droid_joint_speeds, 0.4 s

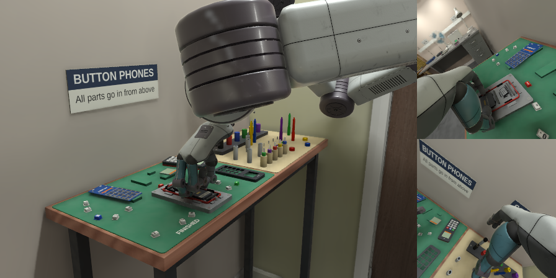R joints 84 25 -35 118 33 -115 47, 711 -82 1058, 0 0 -100, 100 0 0, 119, tips 21 -14 152, 30 130 154, 6 130 155. L joints 108 46 -97 113 60 -113 153, 648 252 818, 0 0 -100, -8 -100 0, 20, tips 24 -30 133, 25 -86 135, 9 -54 92. Torso joints 407. Camera 254 901 1146, 47 -84 -25, -87 -49 -1

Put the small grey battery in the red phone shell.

[0.00, 0.00, 0.00, 0.00, 0.00, 0.00, 0.00, 0.00, 0.000, 0.000, 0.000, 0.000, 0.000, 0.000, 0.000, 0.000, 0.000, 0.19, -0.01, -0.18, 0.02, 0.11, 0.07, 0.06, 0.88, 0.000, -0.014, -0.001, 0.000, 0.013, 0.000, 0.000, 0.000, 0.000, 0.001]
